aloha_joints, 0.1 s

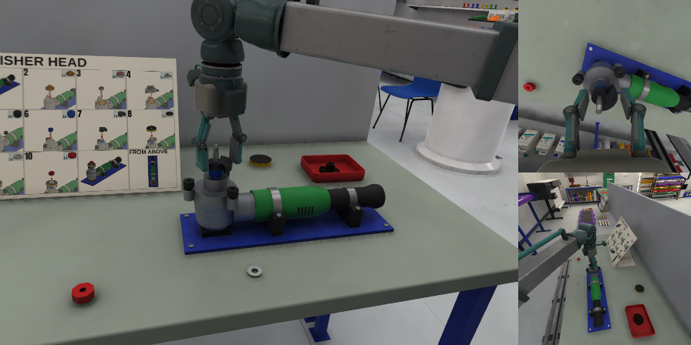R joints 39 93 222 222 0 -93 29, 755 -566 149, 0 0 -100, -92 -38 0, 53. Torso joints 687. Base. Camera 846 -4 403, -25 -86 -44, -97 25 7
[0.676, 1.626, 0.222, 0.222, -0.001, -1.623, 0.502, 0.56, 0.687, 0.000, 0.000, 0.000]

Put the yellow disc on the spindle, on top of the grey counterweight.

[0.676, 1.638, 0.223, 0.223, -0.001, -1.635, 0.502, 0.56, 0.687, 0.000, 0.000, 0.000]
